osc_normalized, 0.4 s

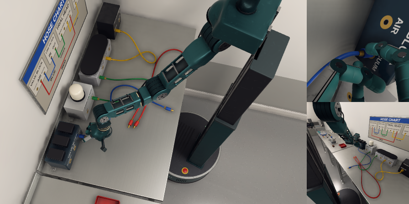R 434 467 64, 51 32 -80, 83 9 56, 32, tips 0 30 106, 19 11 152, -19 11 152. Base. Camera 5 755 1440, 16 -40 -90, -88 -47 5

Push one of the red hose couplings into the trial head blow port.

[-0.284, -0.371, 0.133, -0.016, -0.120, 0.473, 0.56, 0.000, 0.000, 0.000, 0.000, 0.000, 0.000, 0.000, 0.000, 0.000, 0.000, 0.000, 0.000]
